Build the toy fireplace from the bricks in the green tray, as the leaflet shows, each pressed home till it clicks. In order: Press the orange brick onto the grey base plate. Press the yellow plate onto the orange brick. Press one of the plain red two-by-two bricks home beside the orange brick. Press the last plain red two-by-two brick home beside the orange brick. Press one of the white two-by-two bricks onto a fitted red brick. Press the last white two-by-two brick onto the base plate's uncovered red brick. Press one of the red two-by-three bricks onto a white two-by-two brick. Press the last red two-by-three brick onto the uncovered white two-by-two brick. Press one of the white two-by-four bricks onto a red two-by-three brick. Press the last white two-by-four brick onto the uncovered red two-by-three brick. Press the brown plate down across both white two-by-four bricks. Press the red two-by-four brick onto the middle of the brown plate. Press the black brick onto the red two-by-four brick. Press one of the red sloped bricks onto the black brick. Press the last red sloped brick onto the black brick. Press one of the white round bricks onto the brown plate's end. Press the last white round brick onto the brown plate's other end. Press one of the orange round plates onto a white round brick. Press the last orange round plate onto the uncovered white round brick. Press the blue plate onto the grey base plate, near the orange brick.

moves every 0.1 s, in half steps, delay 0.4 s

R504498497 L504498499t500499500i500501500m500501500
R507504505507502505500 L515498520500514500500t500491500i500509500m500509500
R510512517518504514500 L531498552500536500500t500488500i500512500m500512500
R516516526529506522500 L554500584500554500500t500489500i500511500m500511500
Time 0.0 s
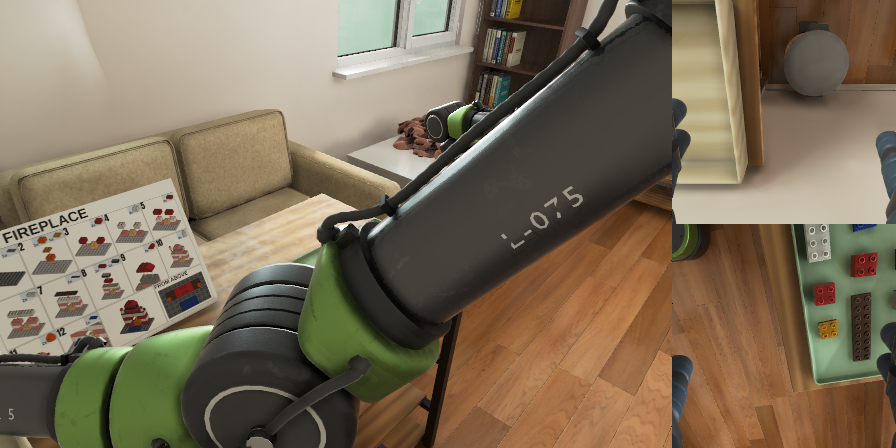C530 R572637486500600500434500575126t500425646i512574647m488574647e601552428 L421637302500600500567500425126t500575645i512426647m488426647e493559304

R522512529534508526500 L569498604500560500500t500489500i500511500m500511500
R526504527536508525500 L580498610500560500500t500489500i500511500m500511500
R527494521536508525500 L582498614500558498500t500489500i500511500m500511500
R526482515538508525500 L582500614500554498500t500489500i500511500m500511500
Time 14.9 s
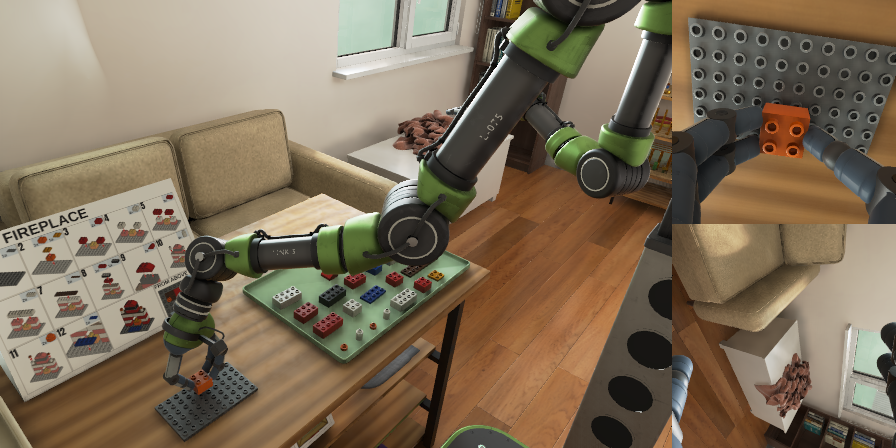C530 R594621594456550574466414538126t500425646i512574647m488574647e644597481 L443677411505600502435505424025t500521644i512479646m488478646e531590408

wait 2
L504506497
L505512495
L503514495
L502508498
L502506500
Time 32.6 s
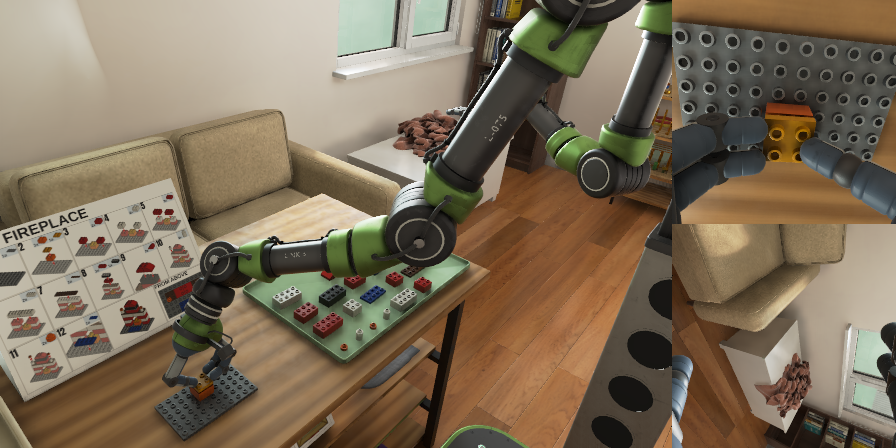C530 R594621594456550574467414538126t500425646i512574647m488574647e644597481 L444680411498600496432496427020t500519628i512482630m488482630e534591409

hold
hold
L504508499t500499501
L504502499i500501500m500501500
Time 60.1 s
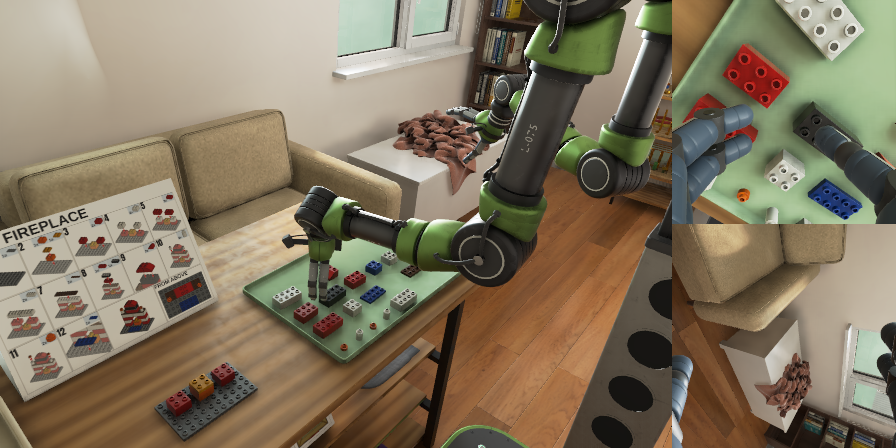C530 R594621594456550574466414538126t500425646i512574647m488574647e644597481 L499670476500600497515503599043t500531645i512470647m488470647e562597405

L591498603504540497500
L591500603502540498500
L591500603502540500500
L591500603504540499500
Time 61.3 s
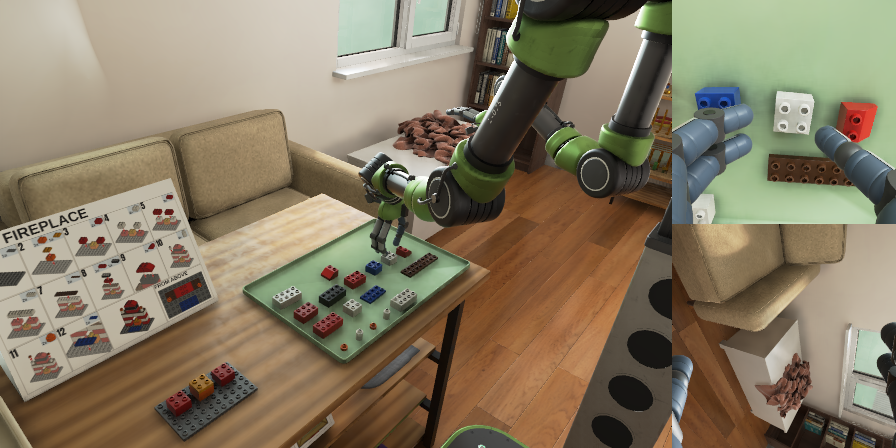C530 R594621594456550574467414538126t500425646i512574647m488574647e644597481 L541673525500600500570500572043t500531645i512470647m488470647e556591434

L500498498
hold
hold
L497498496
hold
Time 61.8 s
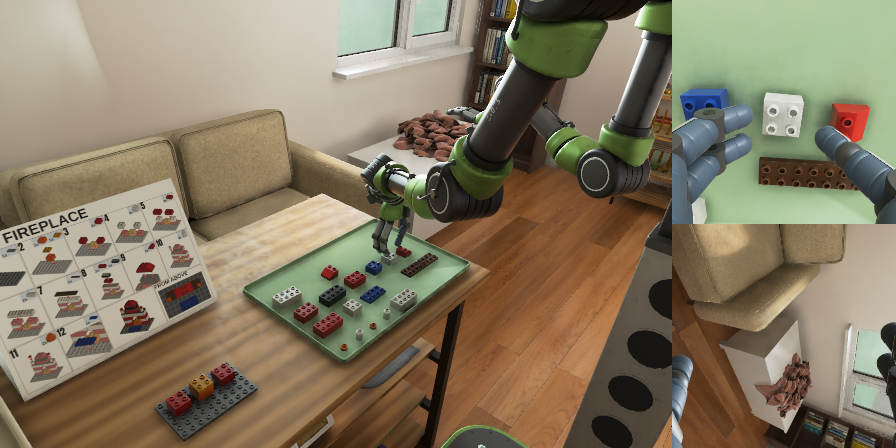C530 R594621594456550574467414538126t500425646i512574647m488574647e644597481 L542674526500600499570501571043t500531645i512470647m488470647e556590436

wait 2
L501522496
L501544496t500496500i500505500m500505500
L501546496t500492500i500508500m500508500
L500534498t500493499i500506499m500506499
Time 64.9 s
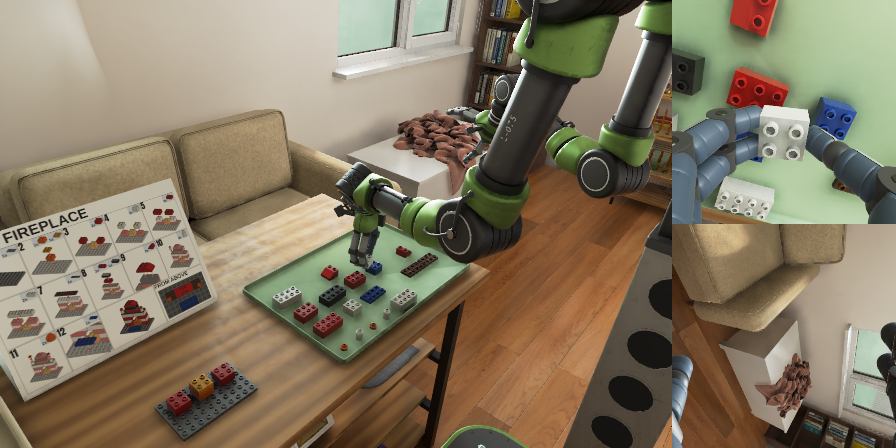C530 R594621594456550574467414538126t500425646i512574647m488574647e644597481 L522670502501600499544500590025t500521644i512478646m488478646e558596415

L411500397496452501500
L413502397496452501500
L413500397496452503500
L413500397496452503500
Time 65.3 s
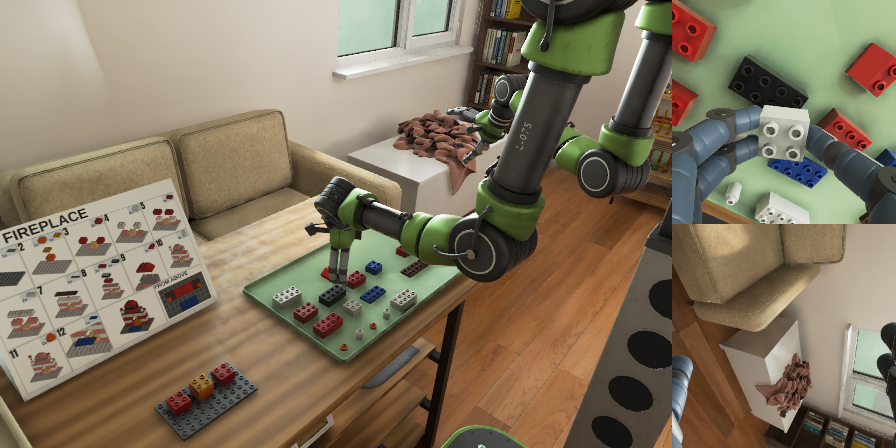C530 R594621594456550574467414538126t500425646i512574647m488574647e644597481 L507670484502600499517501599025t500521644i512478646m488478646e562597407

L411500397496452503500
L411500397496452501500
L411500397496452501500
L411500397496452503500
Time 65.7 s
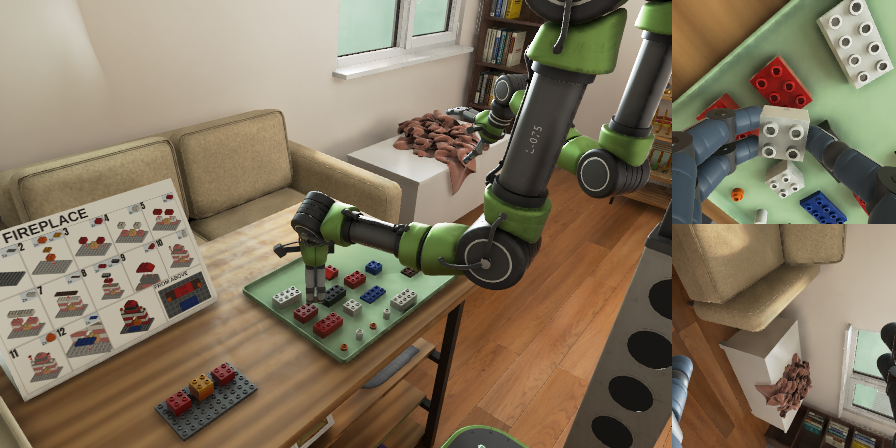C530 R594621594456550574467414538126t500425646i512574647m488574647e644597481 L492670467503600498488502599025t500521644i512478646m488478646e563597404

L413500397496452503500t500478491i500522492m500522491
L413500397494452503500
L411502397494454503500
L416506400496456501500
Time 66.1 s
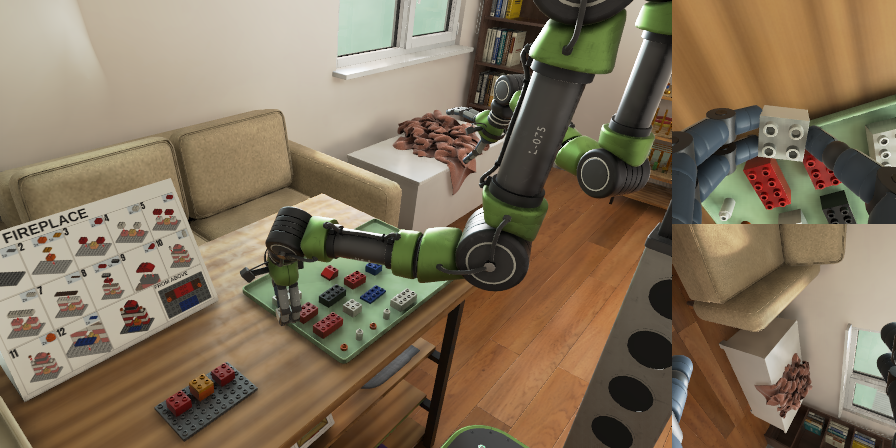C530 R594621594456550574467414538126t500425646i512574647m488574647e644597481 L477671449503600497461504592025t500521644i512478646m488478646e561597404

L430514419496470501500
L451520440498484500500
L473516467
L490508485
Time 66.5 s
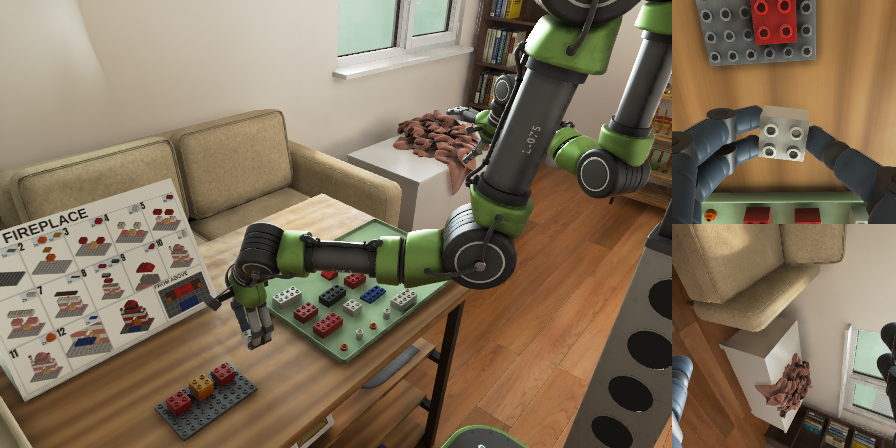C530 R594621594456550574466414538126t500425646i512574647m488574647e644597481 L462671432504600496436505577025t500521644i512479646m488478646e554596404

L497502496498500502500
hold
L502498500
hold
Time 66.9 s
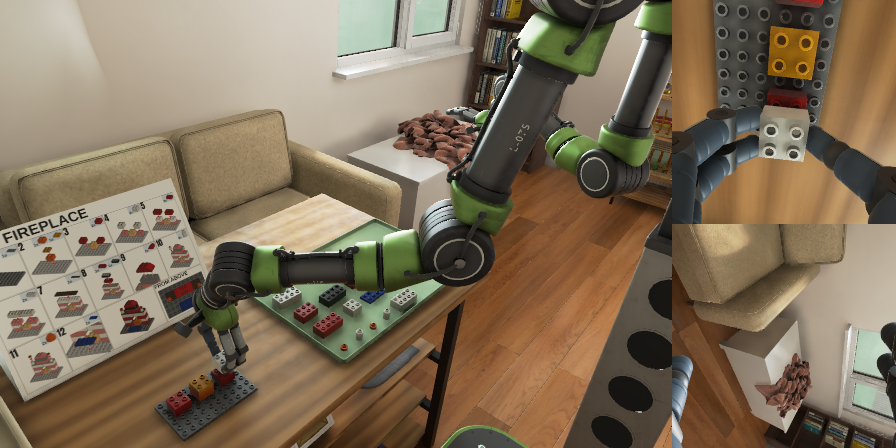C530 R594621594456550574466414538126t500425646i512574647m488574647e644597481 L452674420505600496426506568025t500521644i512479646m488478646e546595403

L502500500
L502504500
L504506499
L504506499
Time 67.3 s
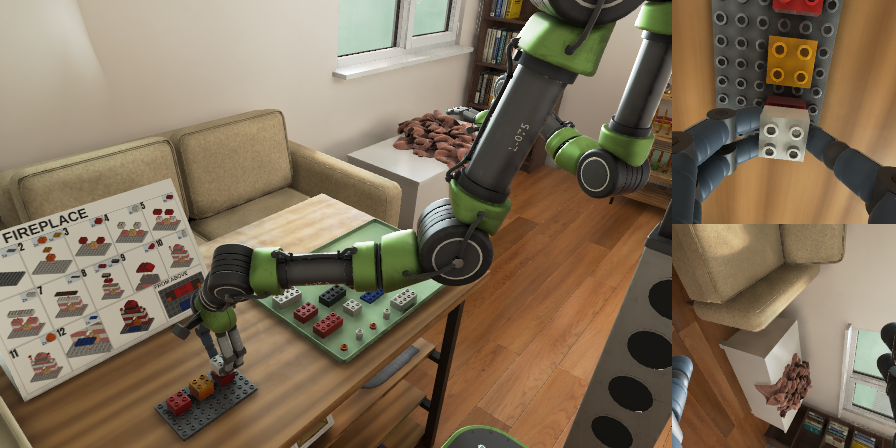C530 R594621594456550574466414538126t500425646i512574647m488574647e644597481 L451674420504600495426506567025t500521644i512479646m488478646e545595403

L502504500
L502504500
L500504500
L502508498
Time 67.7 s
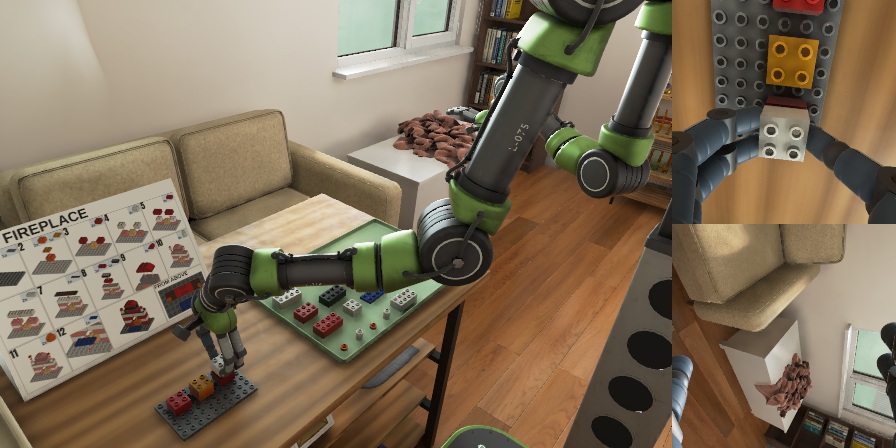C530 R594621594456550574466414538126t500425646i512574647m488574647e644597481 L451675420504600495426506567025t500521644i512479646m488478646e545595403

L502510498
L504514497
L504518499
L504520499
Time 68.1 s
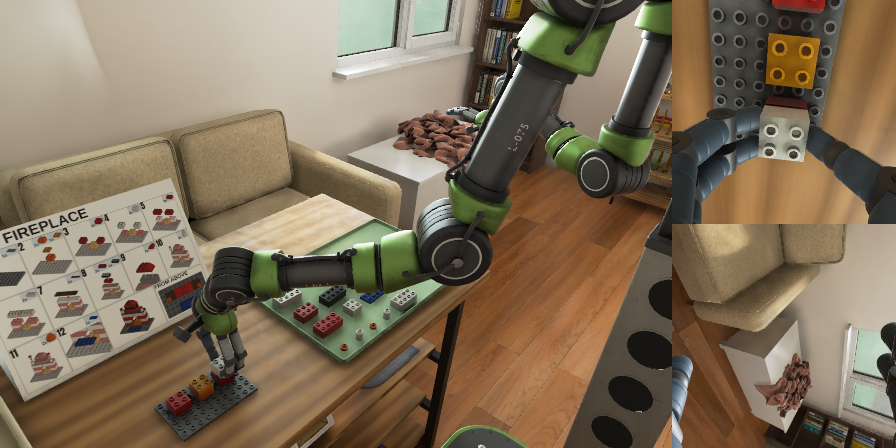C530 R594621594456550574466414538126t500425646i512574647m488574647e644597481 L452676420504600495426506567025t500521644i512479646m488478646e545595403

L504520499
hold
Lt500477490i500521492m500521493
hold
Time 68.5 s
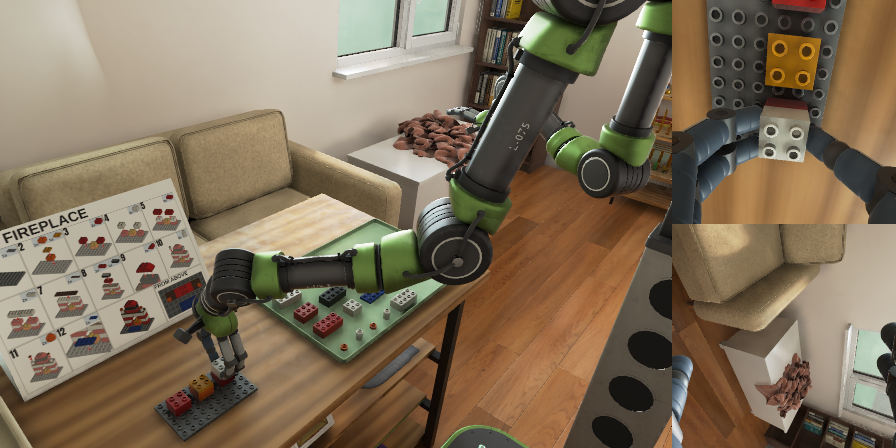C530 R594621594456550574467414538126t500425646i512574647m488574647e644597481 L452677420503600495426506567025t500521644i512479646m488478646e545595403

L504516497
hold
Lt500482493i500516495m500516495
L504508497t500494498i500506499m500506499
L504500497t500501500i500499500m500499500
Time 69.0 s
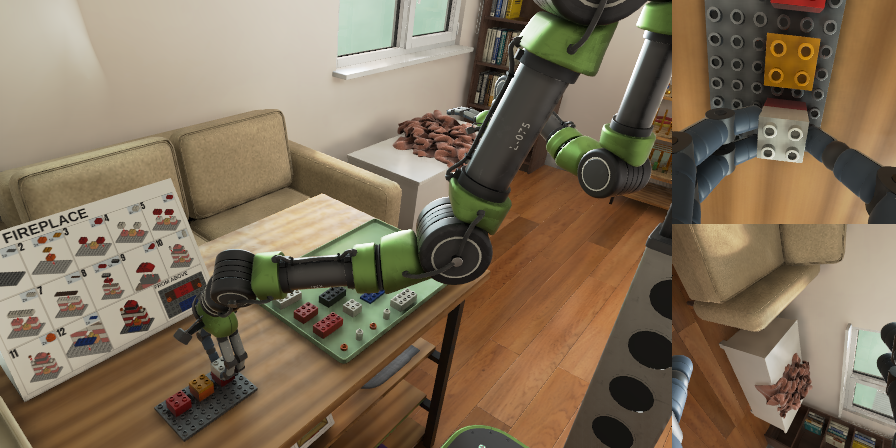C530 R594621594456550574467414538126t500425646i512574647m488574647e644597481 L451677420503600495426505567025t500520643i512478646m488478646e544595403

L504498497t500502500i500498500m500498500
L502496498t500503500i500497500m500497500
L502486498t500503500i500496500m500496500
L506470501t500504500i500496500m500496500
L520452513500506500500t500504501
L541444531500516500500t500504501i500498500m500498500
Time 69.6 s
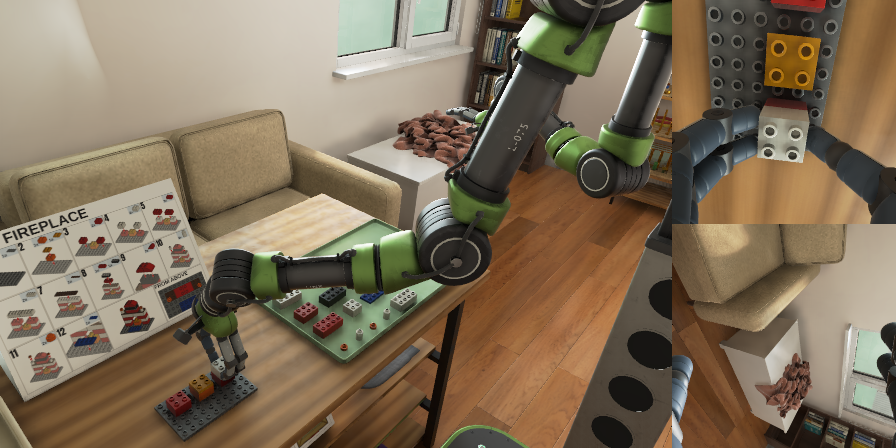C530 R594621594456550574466414538126t500425646i512574647m488574647e644597481 L451677420504600495426506567030t500523644i512476646m488476646e545595403

L568454553502540500500t500503501
L589472573502562498500t500503501i500499500
L602490585504576497500
L607500588504582497500
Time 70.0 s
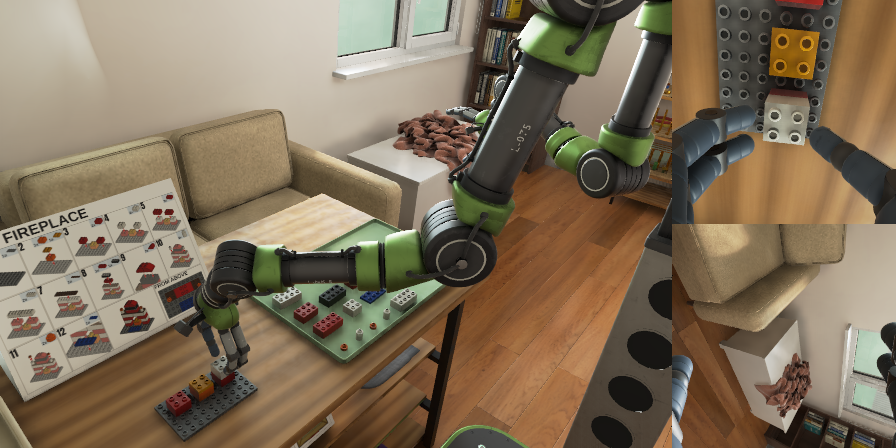C530 R594621594456550574466414538126t500425646i512574647m488574647e644597481 L453672421504600495428506569038t500527644i512472646m488472646e547595403

L611506590504584497500
L611508590504586497500
L611508590506586497500
L609508590506586497500
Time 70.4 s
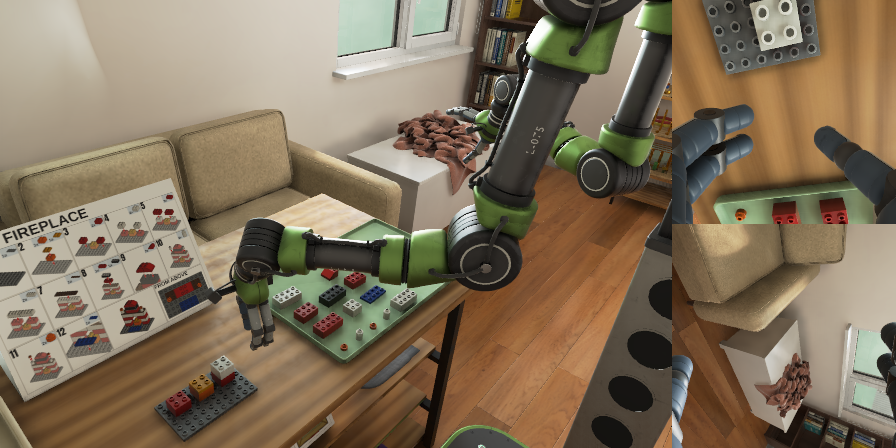C530 R594621594456550574466414538126t500425646i512574647m488574647e644597481 L468667433502600495456506590042t500530645i512471646m488471646e557597403

L609508588506586497500
L609508588506586499500
L609510588508584499500
L607512586506580497500
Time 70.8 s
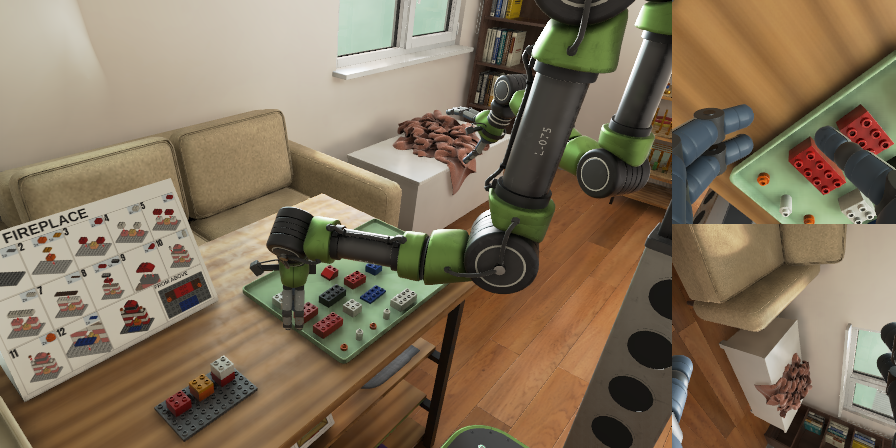C530 R594621594456550574466414538126t500425646i512574647m488574647e644597481 L486668449501600495505504600042t500530645i512471646m488471646e564597402

L588520571506556497500
L563526550
L536522527
hold
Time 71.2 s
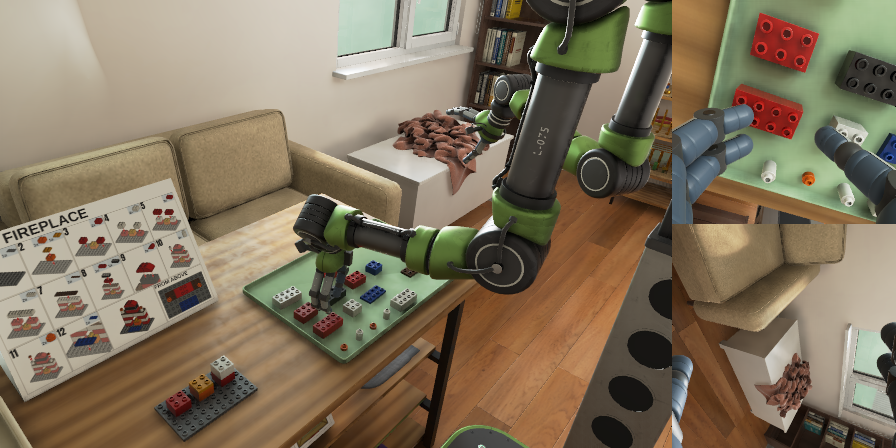C530 R594621594456550574466414538126t500425646i512574647m488574647e644597481 L505670464499600498552502585042t500530645i512471646m488471646e566597402

hold
L500500500500500500500
hold
hold
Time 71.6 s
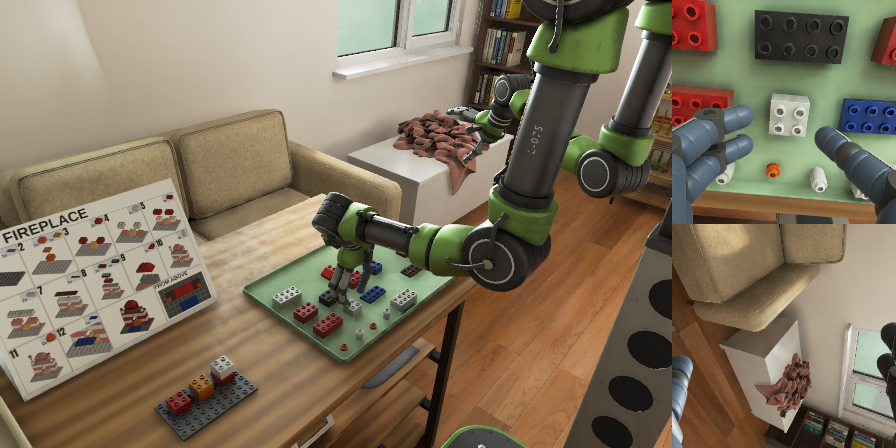C530 R594621594456550574466414538126t500425646i512574647m488574647e644597481 L515674473500600500567500574042t500530645i512471646m488471646e565597403

L502524498
L504546497t500496500i500504500m500504500
L504548497t500489500i500511500m500511500
L504534497t500494499i500505499m500505499
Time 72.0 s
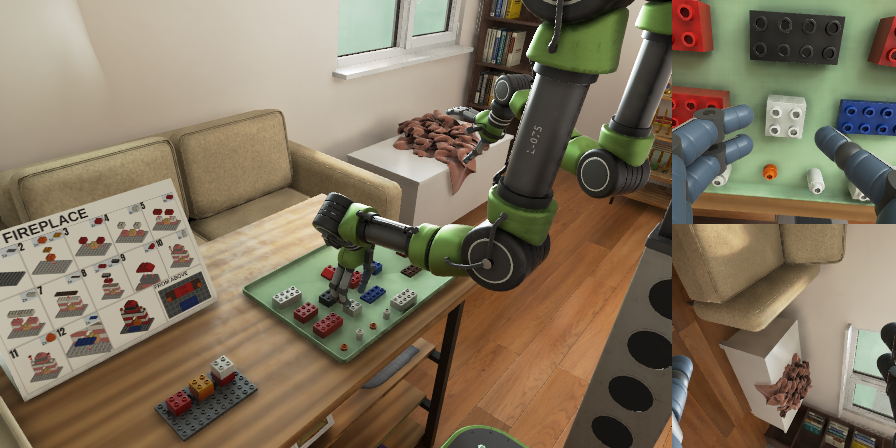C530 R594621594456550574467414538126t500425646i512574647m488574647e644597481 L515674473500600500567500574042t500530645i512471646m488471646e565597403

Lt500498500i500502500m500502500
L502506498t500496499i500504499m500503499
Lt500485495i500512497m500512497
L500498500t500476490i500519494m500519494
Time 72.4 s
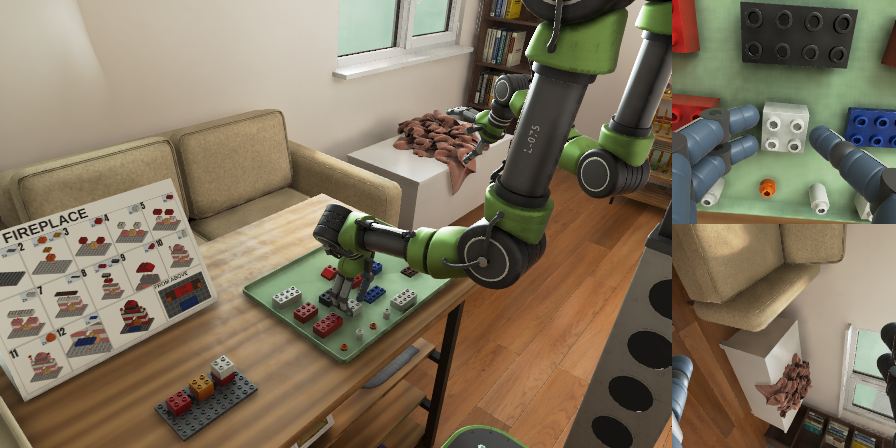C530 R594621594456550574466414538126t500425646i512574647m488574647e644597481 L515680473500600500567500574035t500526645i512475647m488475646e564597404

L500490500t500475489i500520493m500520493
L500478500
L502462498t500477490
L502452498i500520493m500520493
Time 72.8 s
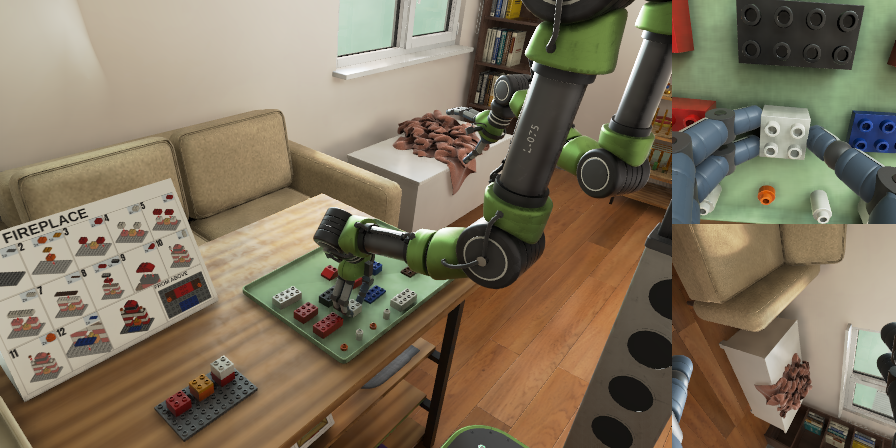C530 R594621594456550574467414538126t500425646i512574647m488574647e644597481 L516682473500600500567500574027t500522644i512478646m488478646e564597404

L502460498
hold
hold
hold
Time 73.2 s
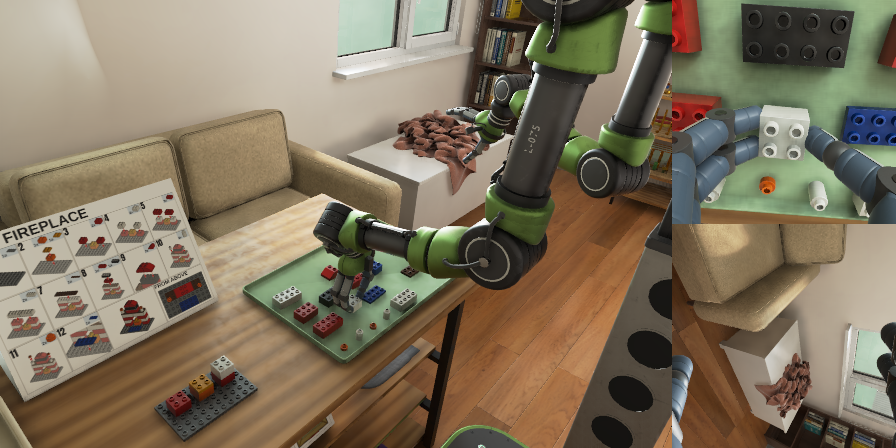C530 R594621594456550574466414538126t500425646i512574647m488574647e644597481 L515678473500600500567500574025t500521644i512478646m488478646e564597404

hold
L477484479500496500500
L454472456500488500500
L424470432500470500500
L408478418500454500500
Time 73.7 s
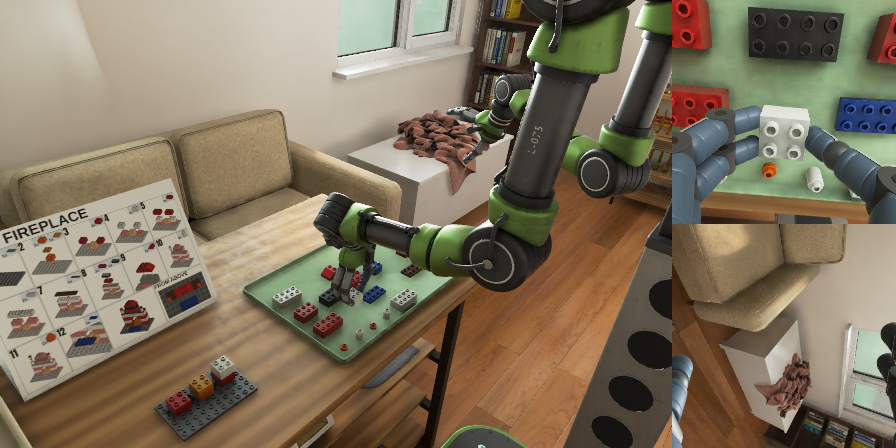C530 R594621594456550574467414538126t500425646i512574647m488574647e644597481 L516674473500600500567500574025t500521644i512478646m488478646e565597403

L399486409498442500500
L394490405498438500500
L394492405498436500500
L394494405496436501500
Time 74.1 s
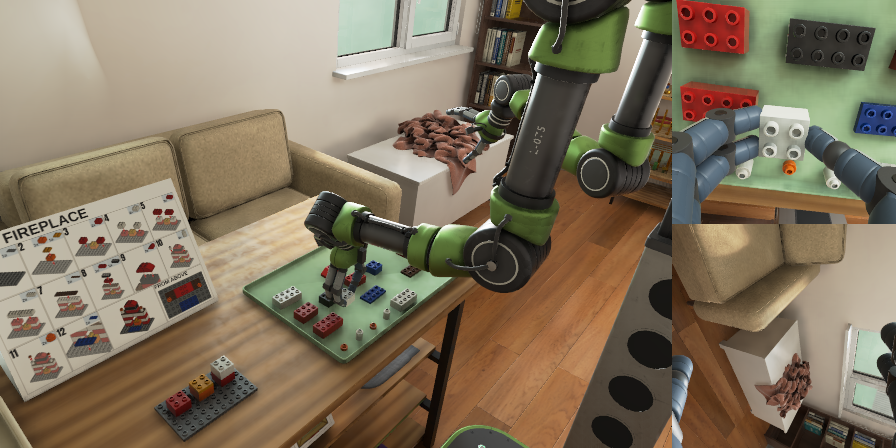C530 R594621594456550574467414538126t500425646i512574647m488574647e644597481 L509670467500600500562500578025t500521644i512478646m488478646e566597402

L394494405496436501500
L394494403496436501500
L392492404496436501500
L394492403496436501500
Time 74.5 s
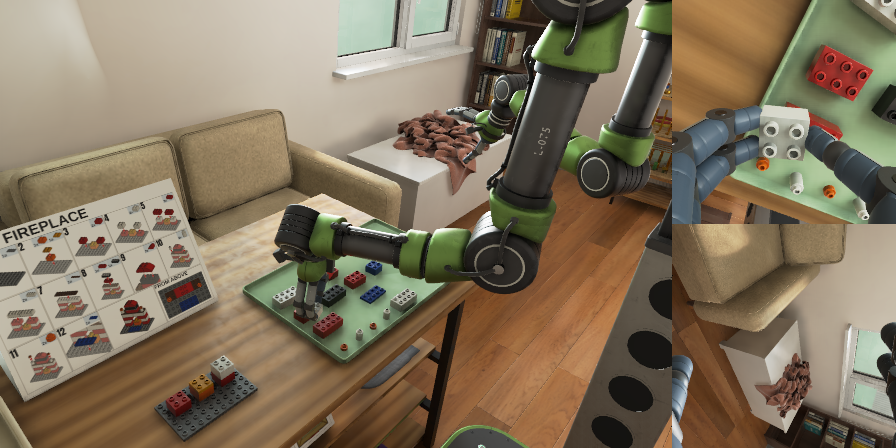C530 R594621594456550574467414538126t500425646i512574647m488574647e644597481 L491668452501600500531500595025t500521644i512478646m488478646e564597402

L394492405496436501500
L394492405496436503500
L392492406496436503500
L394496405496436503500
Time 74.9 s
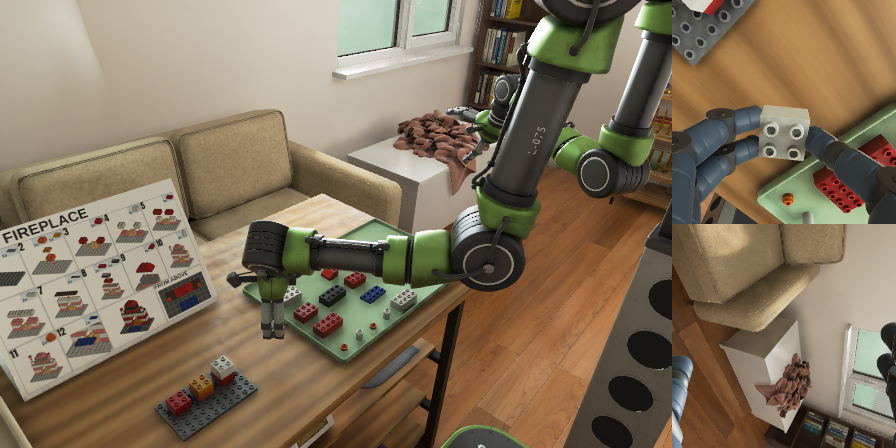C530 R594621594456550574466414538126t500425646i512574647m488574647e644597481 L473667435502600499494501600025t500521644i512478646m488478646e557597403

L395506407496436503500
L401520412496440503500
L427536435496458503500t500478491i500521492
L456546460
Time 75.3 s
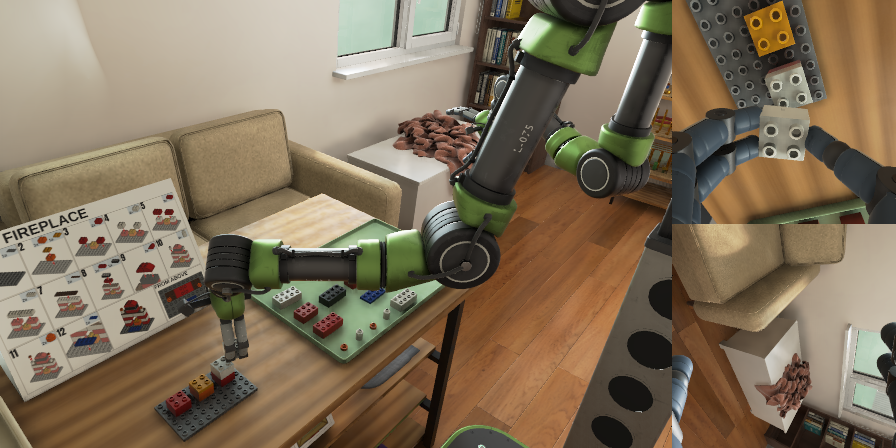C530 R594621594456550574466414538126t500425646i512574647m488574647e644597481 L455666419503600498457503590025t500521644i512478646m488478646e546595402

L481536482
L495518493
hold
hold
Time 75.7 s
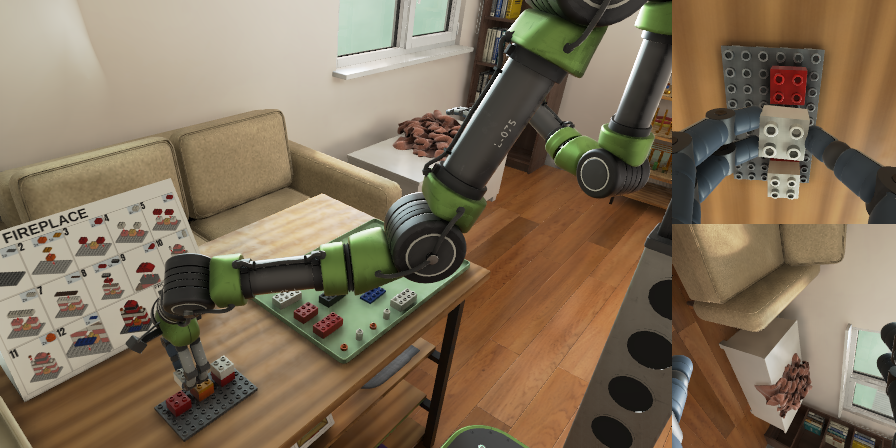C530 R594621594456550574466414538126t500425646i512574647m488574647e644597481 L438669404503600497429504571025t500521644i512478646m488478646e532590399

hold
hold
hold
hold
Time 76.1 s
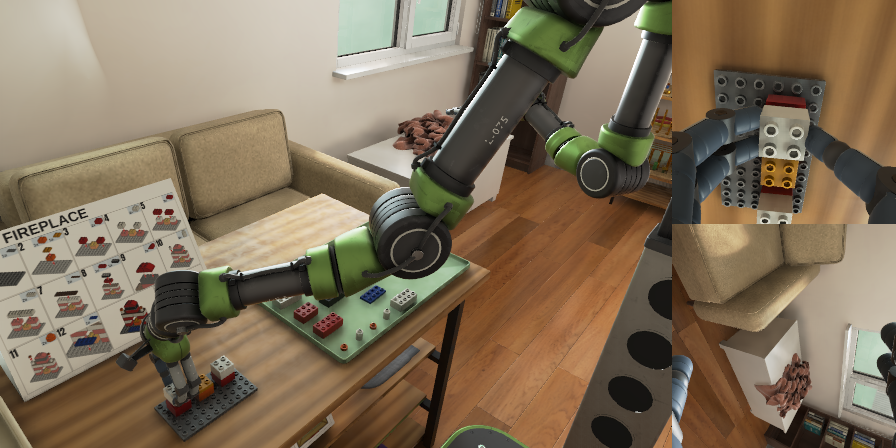C530 R594621594456550574466414538126t500425646i512574647m488574647e644597481 L435674402503600497427504568025t500521644i512478646m488479646e528589398

L502498502
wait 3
L502502500
L502504498
L502506498
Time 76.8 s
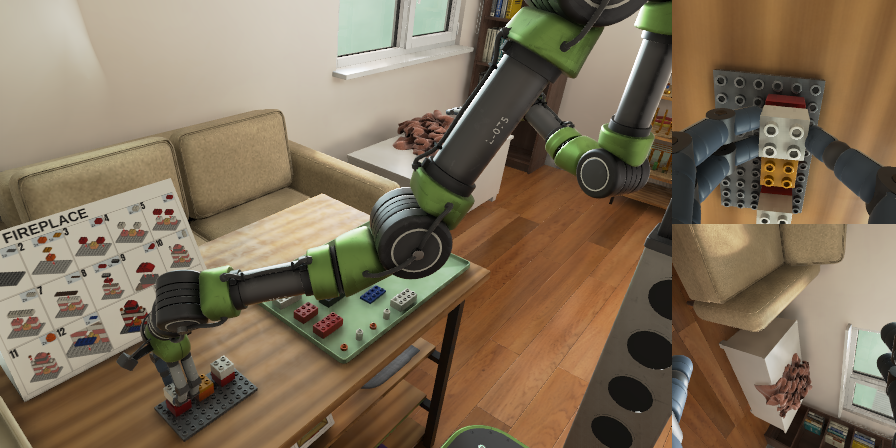C530 R594621594456550574466414538126t500425646i512574647m488574647e644597481 L435674402502600497427504568025t500521644i512478646m488478646e528589398

L502506498
L504504499
L504504499
L504506501
L504510501
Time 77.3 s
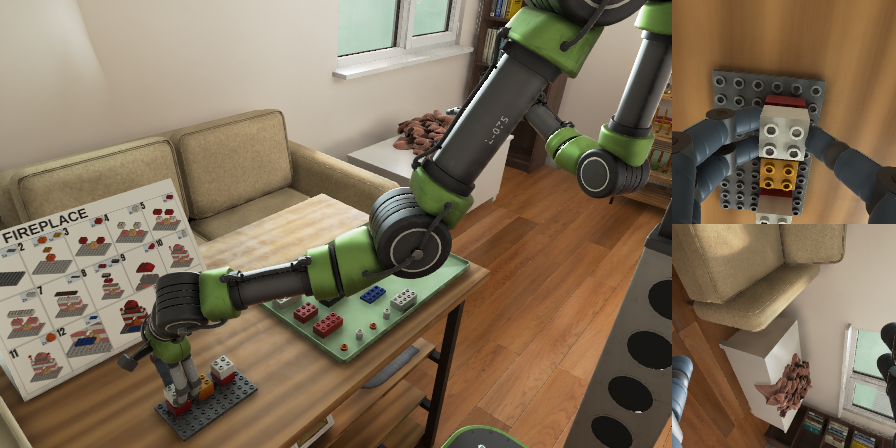C530 R594621594456550574466414538126t500425646i512574647m488574647e644597481 L435675402502600497427504568025t500521644i512478646m488479646e528589398

L504514501
L504516499
L504518499
L506518499
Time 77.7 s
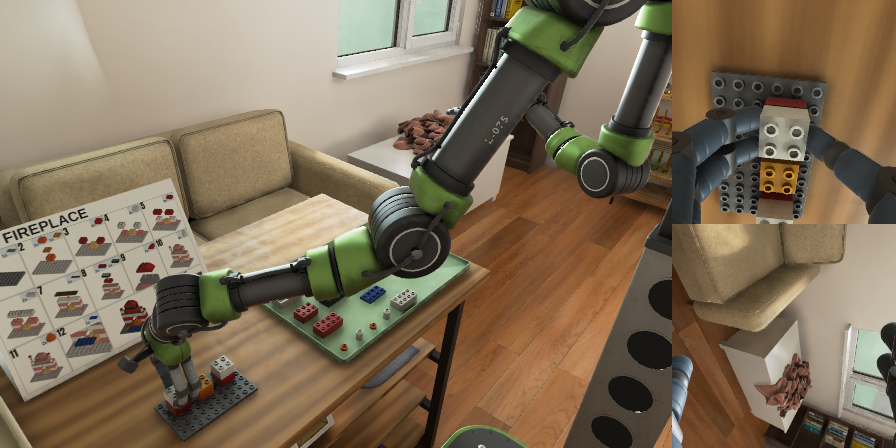C530 R594621594456550574466414538126t500425646i512574647m488574647e644597481 L435676402502600497427504568025t500521644i512478646m488479646e527588398

L506518499
hold
Lt500479492i500522491
Lt500477490i500519493
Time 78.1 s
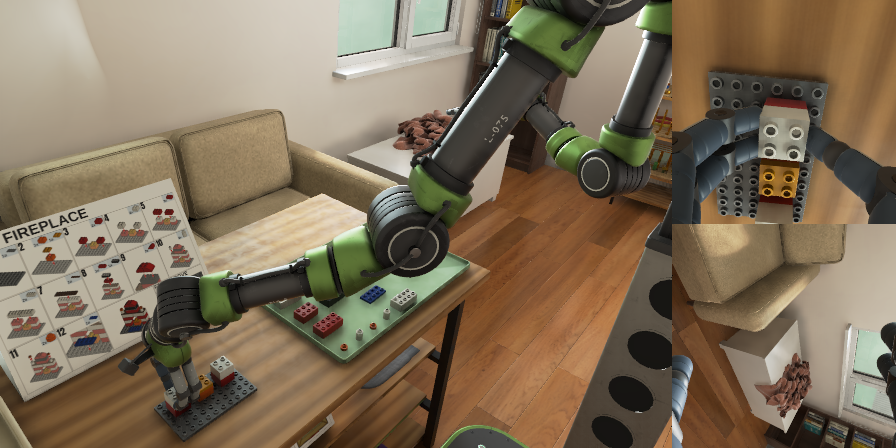C530 R594621594456550574467414538126t500425646i512574647m488574647e644597481 L435677402502600497427504568025t500521644i512478646m488478646e526588398

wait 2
L506508499t500488496i500510497m500510497
L506500499t500501500i500501500m500501500
L504500499t500502500i500499500m500499500
L504498499t500503500i500498500m500498500
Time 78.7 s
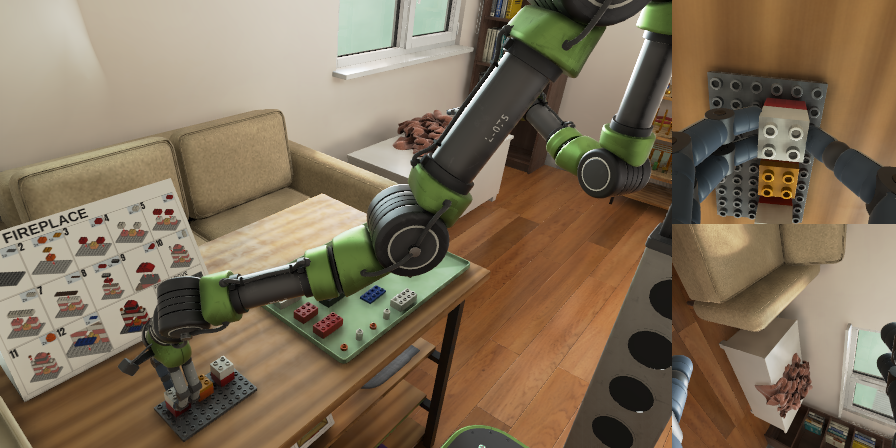C530 R594621594456550574467414538126t500425646i512574647m488574647e644597481 L435677402502600496427504568025t500520643i512478646m488478646e526588398

L504486499t500503500i500497500m500497500
L506470503t500501500i500499500m500499500
L516452516t500504501i500496500m500496500
L529444534t500504501
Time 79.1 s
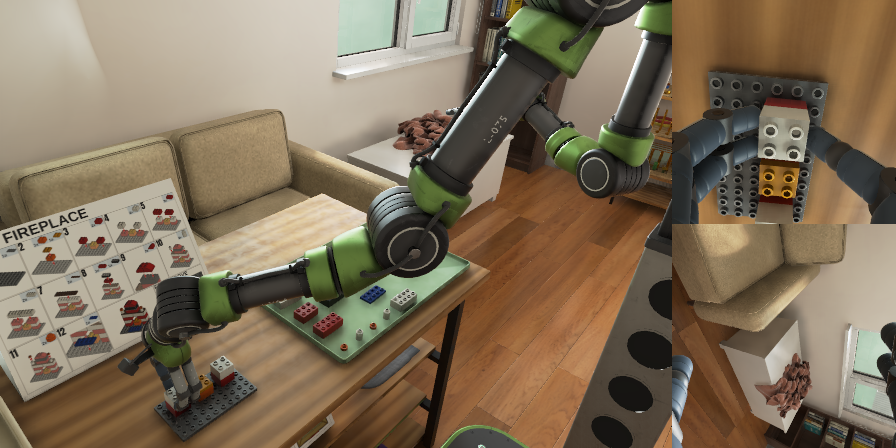C530 R594621594456550574466414538126t500425646i512574647m488574647e644597481 L435677402503600496427504568029t500523644i512476646m488476646e527588398

L550454558t500505501
L567470580502502500500t500503501i500498501m500498501
L579488594502504500500t500502501
L584498598502506502500
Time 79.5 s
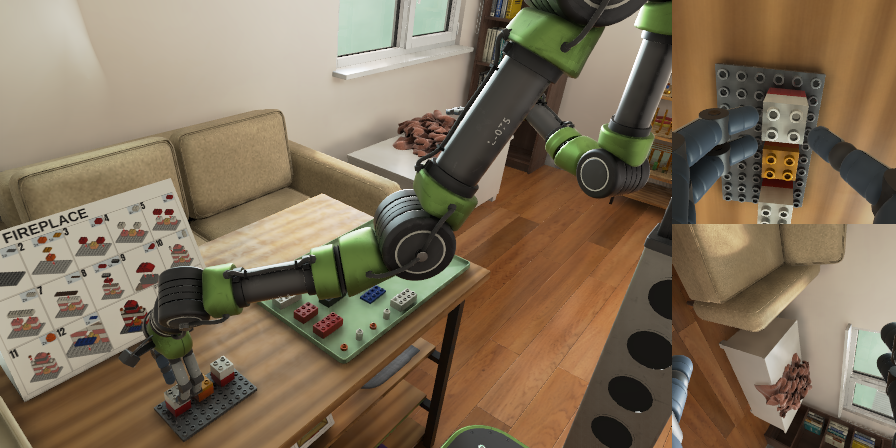C530 R594621594456550574466414538126t500425646i512574647m488574647e644597481 L436672404502600497427504568036t500526644i512473646m488474646e529590398

L584504600
L584506598502504502500
L584506598502504500500
L584506598502504500500
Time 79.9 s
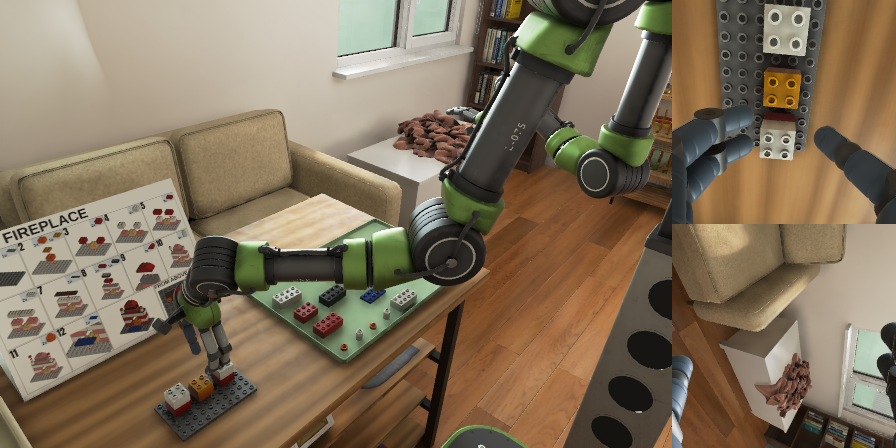C530 R594621594456550574466414538126t500425646i512574647m488574647e644597481 L447667417502600497428504569042t500530645i512471647m488471647e542594402

L584506598502506502500
L582506598
L584506598504504501500
L584506600504504499500
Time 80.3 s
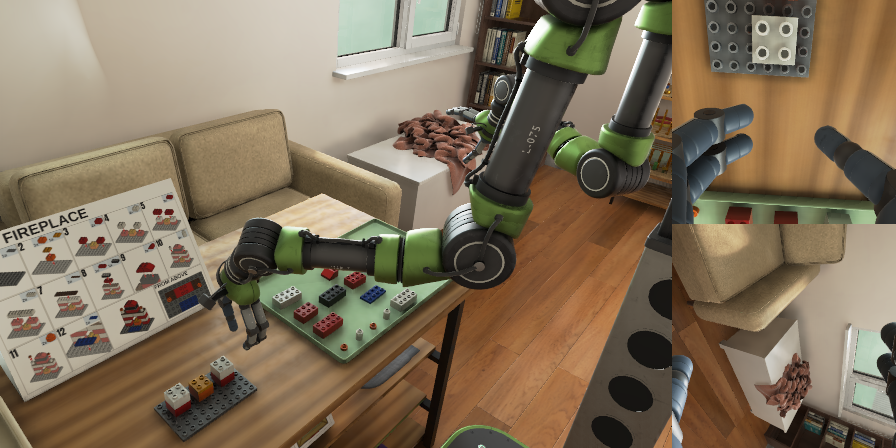C530 R594621594456550574466414538126t500425646i512574647m488574647e644597481 L461668434501600497430503571043t500530646i512471647m488471647e555597404

L582508598504506499500
L579512594
L565520576
L548526554
